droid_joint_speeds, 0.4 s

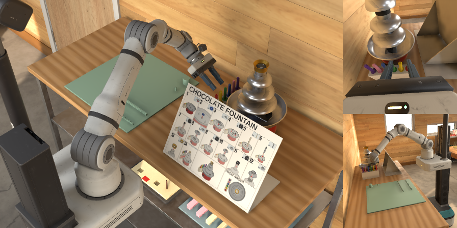R joints -19 54 76 -54 79 -48, 687 27 165, 4 -82 -57, -100 -4 -1, 37. Torso joints 532. Base. Camera -453 -906 1384, 50 53 -68, 71 -71 -3

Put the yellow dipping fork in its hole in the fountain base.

[0.00, -0.13, -0.02, 0.03, 0.10, -0.11, 0.13, 0.000, 0.000, 0.000, 0.000]
